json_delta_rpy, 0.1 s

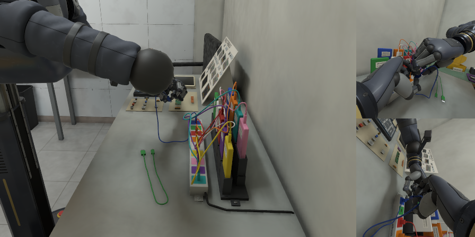R 437 108 894, 55 3 -84, 35 90 26, 4, tips 17 33 106, 18 61 108, 6 43 74, -10 40 66, -21 39 60. L 442 104 876, -29 -83 -48, -71 52 -47, 1, tips 18 -35 107, 19 -58 108, 6 -45 63, -10 -43 55, -22 -42 51. Base. Camera 382 -842 1265, 9 90 -44, 100 -9 1

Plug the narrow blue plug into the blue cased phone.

{"right": {"grip": 0.00, "thumb": {"thumb_x": 0.2, "thumb_y": 5.3, "thumb_z": -0.1}, "index": {"index_x": 0.0, "index_y": -3.9, "index_z": 0.1}}, "left": {"grip": 0.00}}
